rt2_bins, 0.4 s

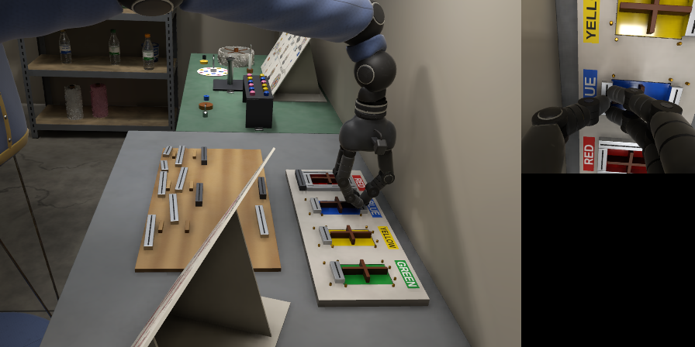R 967 1 43, 2 1 -100, -98 -19 -3, 0, tips 0 -9 176, 15 8 178, -15 8 177. Base. Camera 855 -1009 561, -9 90 -43, 99 12 4

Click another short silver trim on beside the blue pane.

0 127 128 134 128 128 128 231 128 114 132 128 140 131 128 140 131 128 128 128
